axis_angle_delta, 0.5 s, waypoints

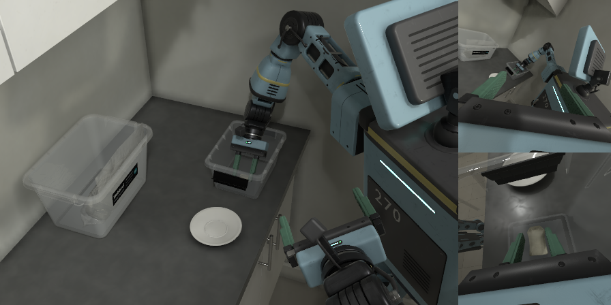R 242 -516 33, 47 49 -74, 72 -70 0, 42. L 405 107 537, -32 -93 -19, -90 24 36, 110. Camera 749 539 1097, -31 -71 -64, -91 40 -1

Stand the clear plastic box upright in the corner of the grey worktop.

right position: -3.1 0.1 9.2; rotation: -0.04 -0.98 -0.17 3.7
left position: 0.0 0.0 0.0
